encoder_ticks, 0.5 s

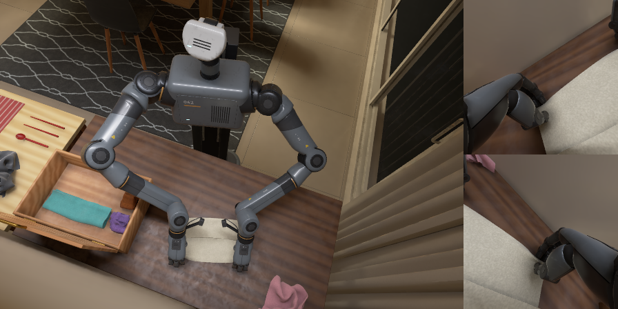R joints 75 43 -110 99 25 -53 111, 591 -61 817, 4 0 -100, 100 -1 4, 9, tips 18 37 121, 25 62 123, 6 64 123, -14 64 121. L joints 34 53 -64 103 17 -55 72, 592 167 818, 4 -1 -100, -100 2 -4, 17, tips 17 -31 123, 25 -63 124, 6 -65 124, -14 -64 121. Torso joints 683. Base. Camera 752 59 2074, -45 4 -89, -6 100 8
2907,2540,793,3177,2331,1443,3307,9,18,37,121,25,62,123,6,64,123,-14,64,121,2437,2647,1321,3215,2237,1419,2871,17,17,-31,123,25,-63,124,6,-65,124,-14,-64,121,683,0,0,2048

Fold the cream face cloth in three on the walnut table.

2891,2543,792,3185,2278,1425,3337,0,20,60,111,24,47,118,6,54,121,-14,58,121,2417,2647,1322,3220,2188,1430,2893,0,21,-60,111,24,-45,118,6,-54,121,-14,-57,121,683,0,0,2048
